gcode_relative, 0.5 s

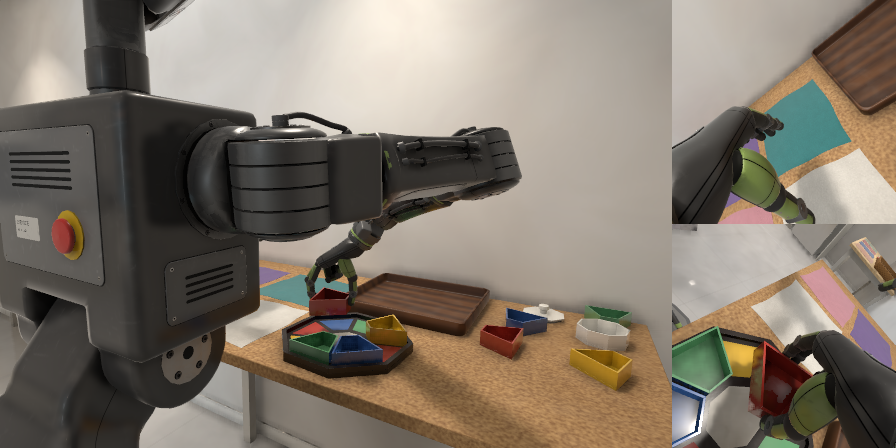R 464 -26 99, 0 0 -100, -23 97 0, 68, tips 15 6 124, 24 89 125, 7 89 125, -10 43 56, -22 41 51. L 546 197 210, 0 0 -100, -100 0 0, 96, tips 15 12 123, 21 -106 124, 4 -106 125, -13 -107 122, -28 -104 102. Base. Camera -263 -453 386, 86 49 -14, 50 -87 1

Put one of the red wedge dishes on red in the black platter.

T1 G91 G1 X4.8 Y44.2 Z-7.6 A-0.3 B-0.1 C-16.5 S53.3
T2 G91 G1 X0.0 Y0.4 Z-0.1
